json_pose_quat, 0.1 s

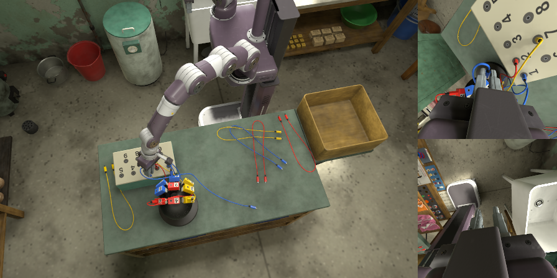R 209 -368 249, 0 0 -100, -1 -100 0, 26. L 547 523 220, 22 27 -94, -67 -66 -35, 11. Base. Camera 379 957 1446, -9 -40 -91, -98 21 1
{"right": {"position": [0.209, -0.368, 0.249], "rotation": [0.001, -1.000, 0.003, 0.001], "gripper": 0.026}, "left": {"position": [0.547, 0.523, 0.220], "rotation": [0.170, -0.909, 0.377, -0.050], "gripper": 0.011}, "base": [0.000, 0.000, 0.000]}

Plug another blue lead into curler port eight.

{"right": {"rotation": [0.001, -1.000, 0.003, 0.000]}, "left": {"position": [0.546, 0.525, 0.219], "gripper": 0.000}}
